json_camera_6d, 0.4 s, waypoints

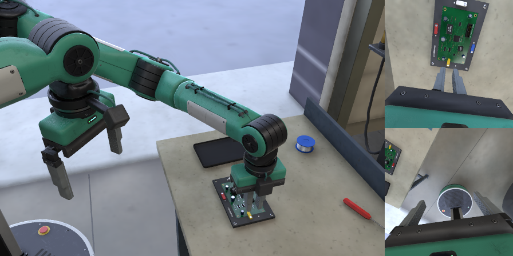R -165 65 589, 1 79 61, -49 53 -69, 110. L 144 179 838, 1 79 61, 97 -16 20, 16. Camera 1532, -1 -79 -61
{"right": {"position": [-0.165, 0.065, 0.589], "rotation": [0.871, 0.292, -0.395, -0.491, 0.532, -0.690], "gripper": 0.110}, "left": {"position": [0.144, 0.179, 0.838], "rotation": [-0.258, -0.588, 0.766, 0.966, -0.163, 0.200], "gripper": 0.016}}

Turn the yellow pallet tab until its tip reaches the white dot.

{"right": {"position": [-0.165, 0.065, 0.590], "rotation": [0.871, 0.292, -0.395, -0.491, 0.532, -0.690], "gripper": 0.110}, "left": {"position": [0.142, 0.210, 0.861], "rotation": [-0.266, -0.585, 0.766, 0.964, -0.171, 0.204], "gripper": 0.016}}
